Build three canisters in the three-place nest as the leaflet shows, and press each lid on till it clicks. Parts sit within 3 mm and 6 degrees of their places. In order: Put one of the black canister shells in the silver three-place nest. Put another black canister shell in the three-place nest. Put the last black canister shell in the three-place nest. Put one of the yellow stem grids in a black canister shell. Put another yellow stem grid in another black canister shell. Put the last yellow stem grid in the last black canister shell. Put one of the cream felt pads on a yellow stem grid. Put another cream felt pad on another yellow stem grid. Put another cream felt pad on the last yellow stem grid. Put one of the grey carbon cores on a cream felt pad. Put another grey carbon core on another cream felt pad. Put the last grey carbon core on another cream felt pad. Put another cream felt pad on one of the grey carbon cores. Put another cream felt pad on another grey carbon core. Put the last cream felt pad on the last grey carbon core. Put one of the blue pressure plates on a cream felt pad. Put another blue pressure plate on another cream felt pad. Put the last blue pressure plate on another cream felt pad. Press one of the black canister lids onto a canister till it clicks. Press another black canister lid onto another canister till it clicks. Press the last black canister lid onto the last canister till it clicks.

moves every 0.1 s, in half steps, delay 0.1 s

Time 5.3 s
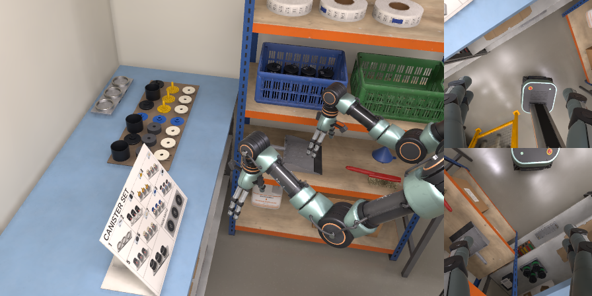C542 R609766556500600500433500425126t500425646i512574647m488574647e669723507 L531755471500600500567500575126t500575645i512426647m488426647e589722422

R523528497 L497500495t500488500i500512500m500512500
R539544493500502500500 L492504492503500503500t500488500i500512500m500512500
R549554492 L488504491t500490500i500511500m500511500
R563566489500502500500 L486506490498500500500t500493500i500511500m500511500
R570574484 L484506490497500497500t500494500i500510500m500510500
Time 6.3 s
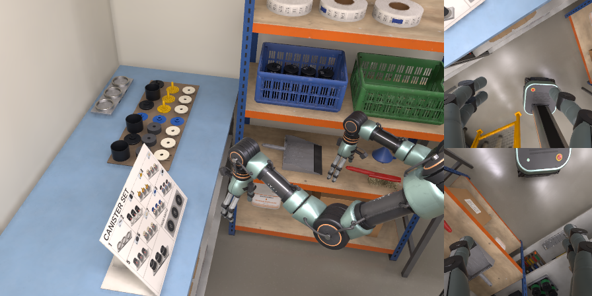C542 R635794550500600500432500427126t500425646i512574647m488574647e695734497 L524759467500600500567500575090t500555646i512448647m488448647e584720419

R585556457 L488506491t500490500i500506500m500506500
R586552453 L489504493t500502499i500495500m500495500
R585548447 L491502494t500502499
R588544443500498500500 L495500497
R589540438
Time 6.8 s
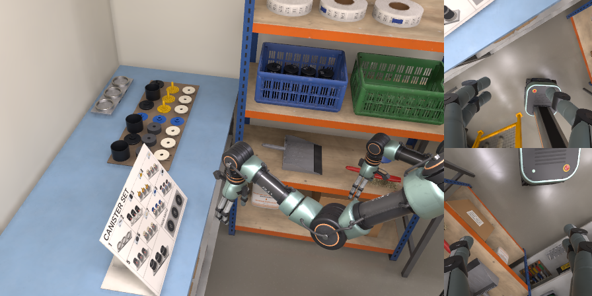C542 R658810538500600501431500427126t500425646i512574647m488574647e716736486 L519761465500600500567500575082t500551646i512451647m488451647e582718417

R588534435 L502498499
R586528435
R585522430500498500500
R584516428
R573508436
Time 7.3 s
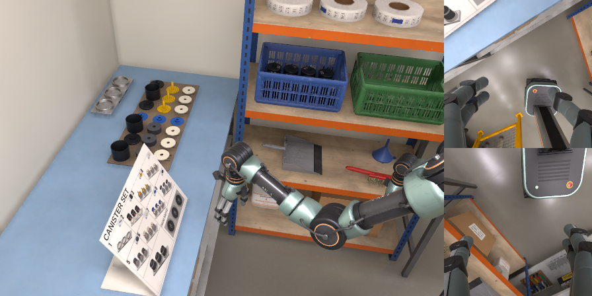C542 R681819521500600500432500426126t500425646i512574647m488574647e736729472 L519761465500600500567500575086t500552645i512450647m488450647e582718418

R568504441
R551502453500498502500
R538500464
R519498482
R508500494
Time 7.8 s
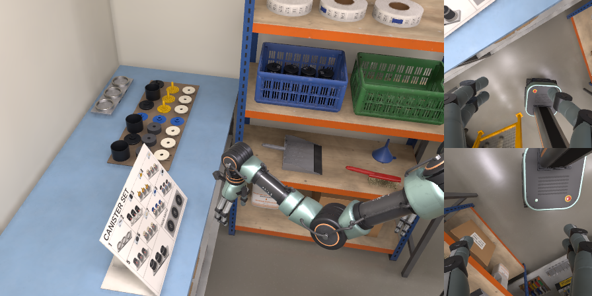C542 R697820507499600500433500425126t500425646i512574647m488574647e748720462 L519761464500600500567500575086t500552645i512450647m488450647e582718418

hold
hold
hold
hold
R502498499 L503496497
L505496497
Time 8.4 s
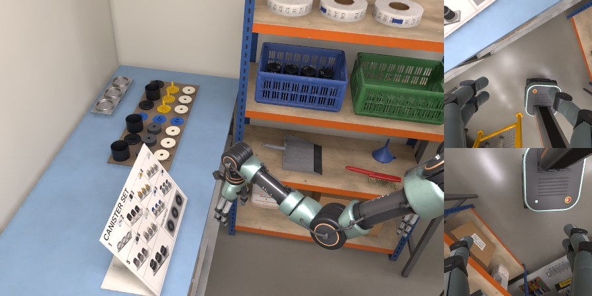C542 R697820506499600500433500425126t500425646i512574647m488574647e749720462 L519761465500600500567500575086t500552645i512450647m488450647e582718418

hold
hold
hold
B501501499
B505503495
B511506490
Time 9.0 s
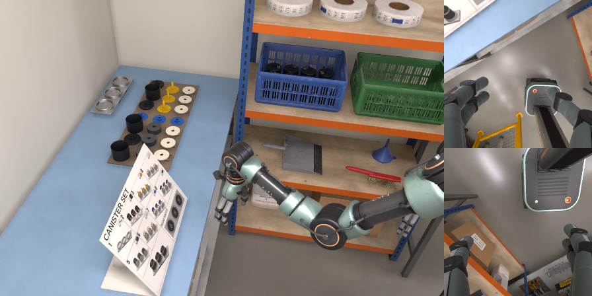C542 R697820506499600500433500426126t500425646i512574647m488574647e749720462 L519760465500600500567500574086t500552645i512450647m488450647e582718417

B517509484
B523512478
B529515473
B535518468
B539520464
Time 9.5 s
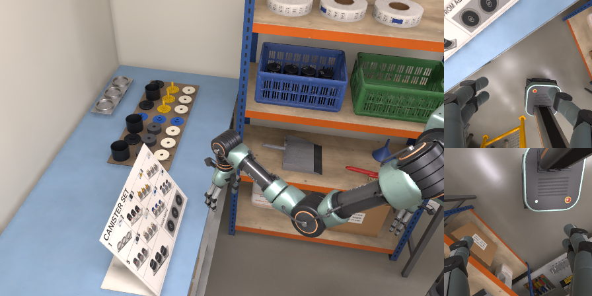C542 R690820508499600500428500431126t500425646i512574647m488574647e740720460 L510760480500600500572500569086t500552645i512450647m488450647e570718427

B544523458
B549525455
B553526451
B556527448
B559529445
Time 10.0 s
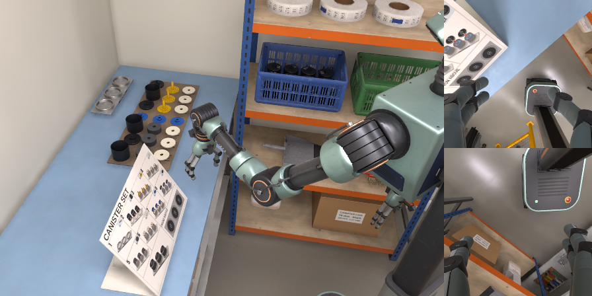C542 R675820514499600500417500444126t500425646i512574647m488574647e717720459 L493760516500600500583500556086t500552645i512450647m488450647e544718453

B562530442
B564531441
B566532439
B566532439
B567532437
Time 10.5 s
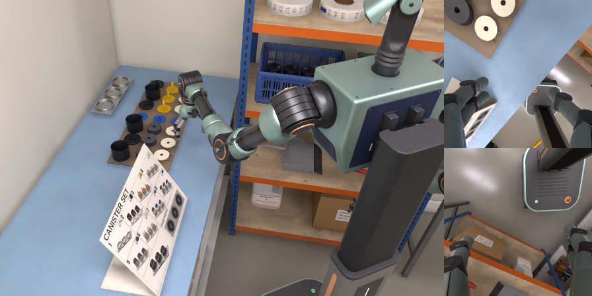C542 R658820526500600500407500463126t500425646i512574647m488574647e687720463 L480761568500600500593500537086t500552645i512450647m488450647e517718493

B568533437
B567532438
B564531440
B563531441
B561531443
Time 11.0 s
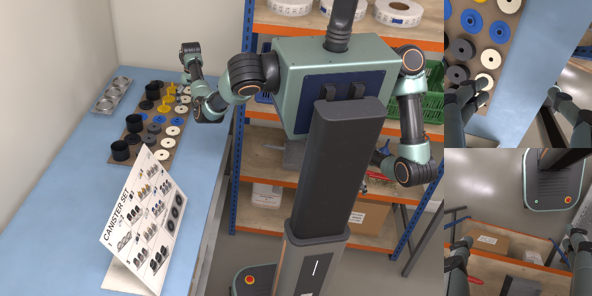C542 R642820542500600500401500485126t500425646i512574647m488574647e657720474 L478761623500600500599500515086t500552645i512450647m488450647e498718542

B559529446
B555527449
B551525452
B546523456
B542521460
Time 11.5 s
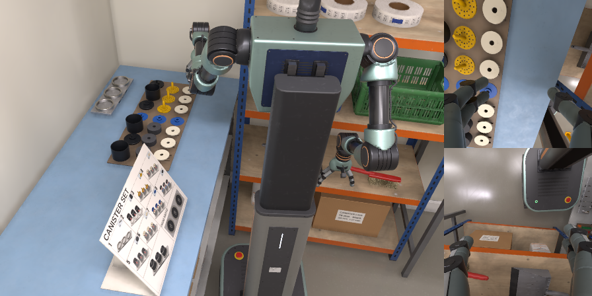C542 R633820556500600500400500502126t500425646i512574647m488574647e633720488 L486761665500600500600500498086t500552645i512450647m488450647e491718586

B537519466
B531517471
R502498496 B526514475
B520510481
B514508487
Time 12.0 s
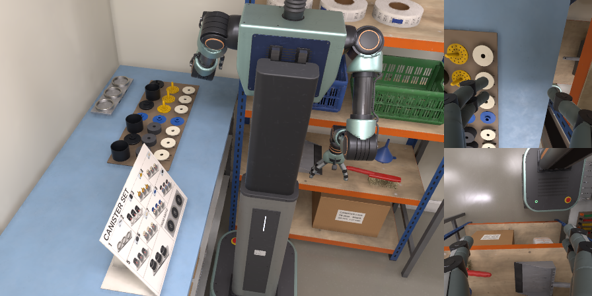C542 R628820568500600500401500515126t500425646i512574647m488574647e620719499 L496761694500600500599500485086t500552645i512450647m488450647e491718614

B507505493
hold
hold
hold
hold
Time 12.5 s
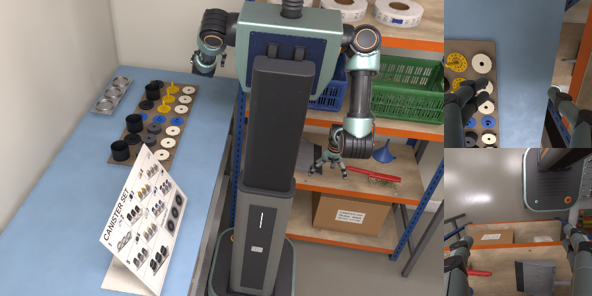C542 R628820569500600501401500517126t500425646i512574647m488574647e618719502 L498760698500600500599500483086t500552645i512450647m488450647e491718620

hold
hold
hold
hold
hold
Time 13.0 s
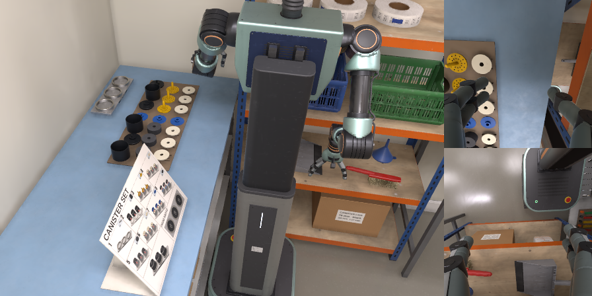C542 R628820569500600500401500517126t500425646i512574647m488574647e618720502 L498761698500600500599500483086t500552645i512450647m488450647e491718620

L489498489500502500500
L476502478497504500500
L459506464496504501500
L447506454496506501500
L434508444493508501500
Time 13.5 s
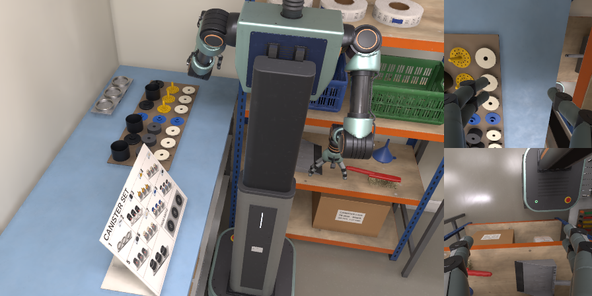C542 R628820569500600500401500517126t500425646i512574647m488574647e618720502 L492762693499600498598500481086t500552645i512450647m488450647e487719617

L425510437493510501500
L419512431491510503500
L419510431490510501500
L416512431490510501500
L419512434491510503500
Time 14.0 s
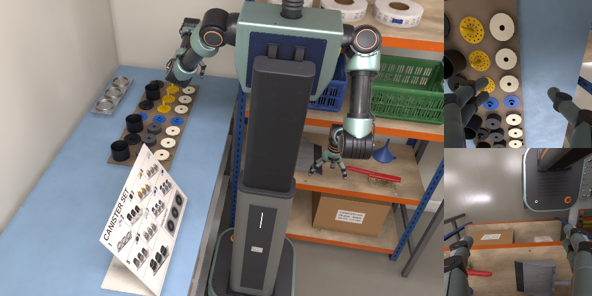C542 R628820569500600501401500517126t500425646i512574647m488574647e618720502 L472765676497600491596500472086t500552645i512450647m488450647e467720604

L419512431491510503500
L422510431491510503500
L420512430491510503500
L419512431491510503500
L419512431493510504500
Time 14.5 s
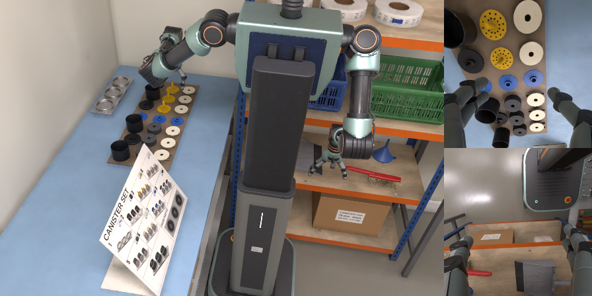C542 R628820569500600501401500517126t500425646i512574647m488574647e618720502 L450769658494599484593500463086t500552645i512450647m488450647e445709590

L419512431493510504500
L423512432491510503500
L420514432491510503500
L419514431493510504500
L423514435493510504500
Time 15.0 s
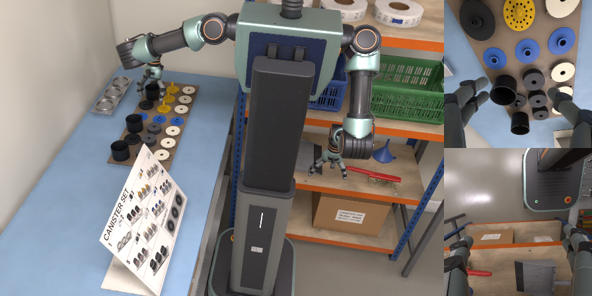C542 R628820569500600501401500517126t500425646i512574647m488574647e618720502 L430772641489597478589500455086t500552645i512450647m488450647e428687580

L433514442490508501500
L440514450489506497500
L454512461493504498500
L468510470496504501500
L485506481
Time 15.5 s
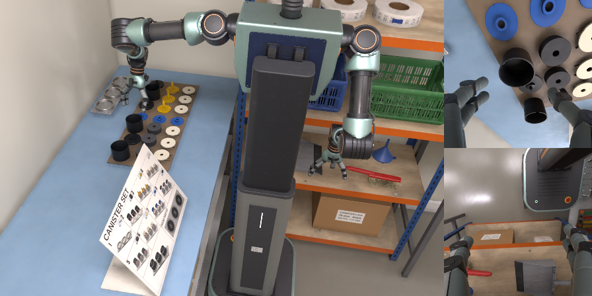C542 R628820569500600501401500517126t500425646i512574647m488574647e618720502 L412777626487595472586497449086t500552645i512450647m488450647e424669583

hold
hold
hold
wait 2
L503498500
L504498501
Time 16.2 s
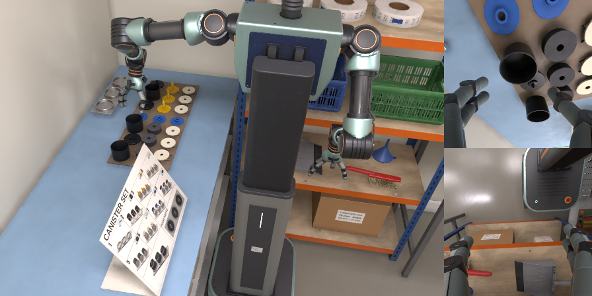C542 R628820569500600501401500517126t500425646i512574647m488574647e618720502 L411778625486595471585497448086t500552645i512450647m488450647e424669583

hold
hold
hold
L501520496503500503500
L503540494506502506500
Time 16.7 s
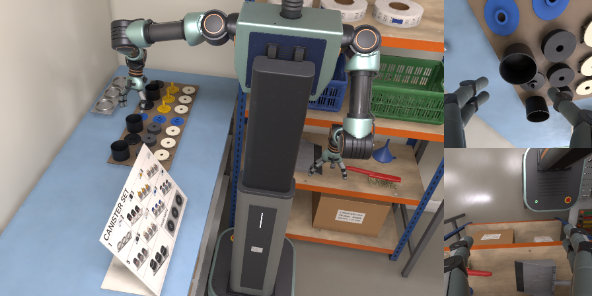C542 R628820569500600501401500517126t500425646i512574647m488574647e618720502 L411778625486595471585497448086t500552645i512450647m488450647e424670582

L504546493
L501536496t500494500i500503500m500503500
L501534499501500501500t500493500i500504500m500504500
L503532500
L503530500t500498500i500504500m500504500
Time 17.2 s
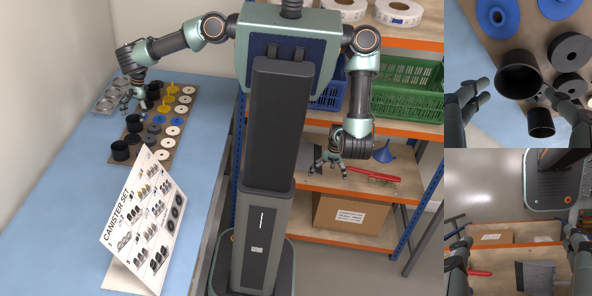C542 R628820569500600501401500517126t500425646i512574647m488574647e618720502 L411789624484595474585500448078t500547645i512452647m488452647e429688574

L503524500i500504500m500504500
L501514499t500504500i500504500m500504500
Li500504500m500504500
Li500505500m500505500
Lm500505500
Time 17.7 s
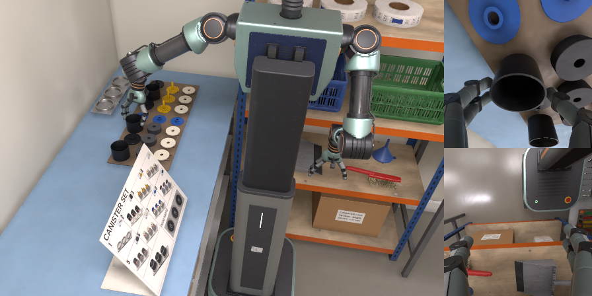C542 R628820569500600501401500517126t500425646i512574647m488574647e618720502 L411794624484595474585500447075t500549646i512456647m488457647e432696573

Li500499500m500505500
Lm500505500
L503494500t500498500i500500499m500500499
L501482501t500494500i500504499m500502499
L496466504500504500500t500493500i500505499m500503499
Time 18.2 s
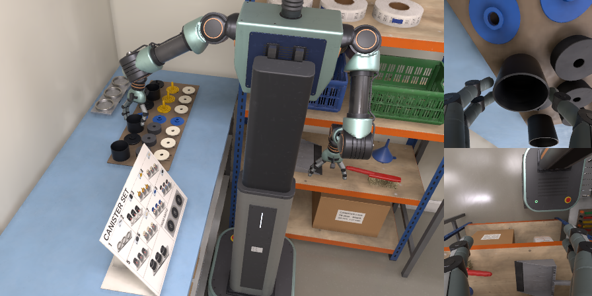C542 R628820569500600501401500517126t500425646i512574647m488574647e618720502 L411793624484595474585500447073t500550645i512458647m488461647e432695573

L484448515500512500500i500504500m500504500
L471438528500522500500i500504500m500505500
L458436540500530500500
L451440547500536500500i500504500
L447442552500538500500t500495500
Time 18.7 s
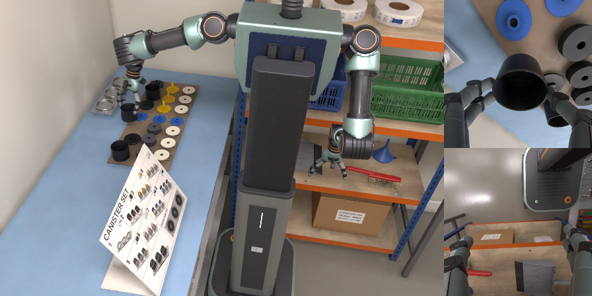C542 R628820569500600501401500517126t500425646i512574647m488574647e618720502 L404780631479595478574501433070t500548645i512460646m488461647e426682578

L447446552500540500500
L447450549500540500500
L446452550499538501500
L446456550499538501500
L448460550501538501500
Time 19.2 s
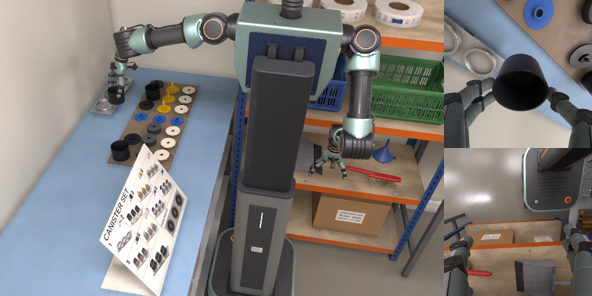C542 R628820569500600501401500517126t500425646i512574647m488574647e618720502 L389766645473595486546500411070t500548645i512460646m488461647e426678584

L446460550501540501500
L446462550501540501500
L447464549501540501500
L450468546500538503500
L457478539500532503500
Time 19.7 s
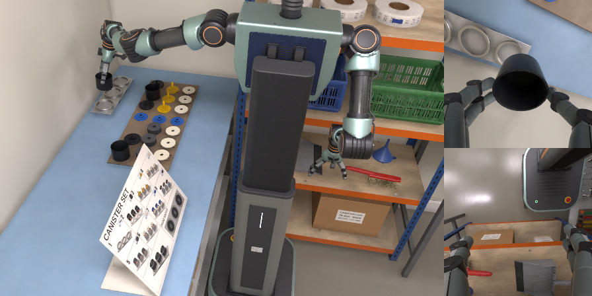C542 R628820569500600501401500517126t500425646i512574647m488574647e618720502 L373757659470595497512501401070t500548645i512460646m488461647e430685592

L468488531499524501500
L484494515499514501500
hold
L503496497501500501500
L503496497
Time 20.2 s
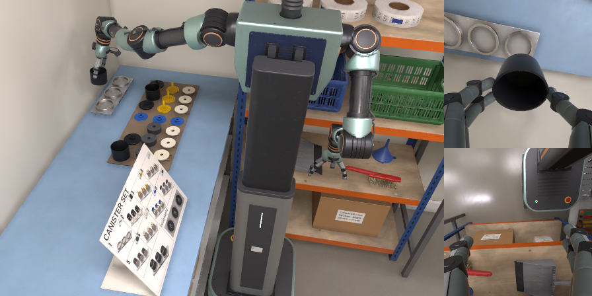C542 R628820569500600500401500517126t500425646i512574647m488574647e618720502 L368755665469595500497499400070t500548645i512460646m488461647e435687603

R501500499
R501508499e499508501 L501504499501500501500e499508499
R501520499e500522500 L501518499e499522499
R501534499e500536500 L503532497e500536500
R501546499e499544501 L503544497e503544503
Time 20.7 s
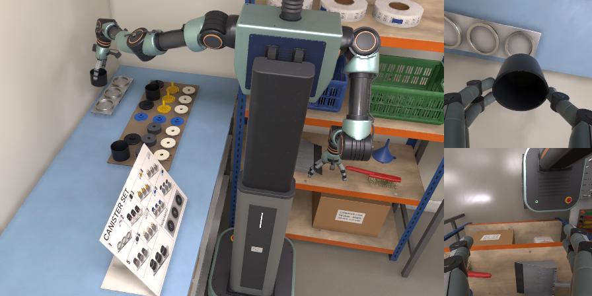C542 R628823569500600501401500517126t500425646i512574647m488574647e618722502 L368758665469595501497500400070t500548645i512460646m488461647e435689602

R501552499e497546506 L503550497e506546506
R501548499e499544504 L503544497e504544507
R501542499e499542501 L501540499e501542504
R501538499e499540499 L501534499e500540503
R501540499e499540499 L503536497e500540500
